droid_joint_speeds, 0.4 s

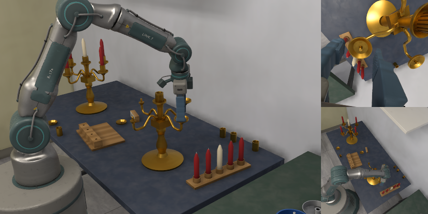R joints 20 22 99 11 54 18, 563 -157 263, 13 12 -98, 69 70 18, 64. Torso joints 125. Base. Camera -338 -1149 841, 58 72 -39, 77 -64 -5

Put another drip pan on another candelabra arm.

[-0.29, 0.26, -0.62, -0.06, 0.31, 0.37, 0.28, 0.000, 0.000, 0.000, 0.000]
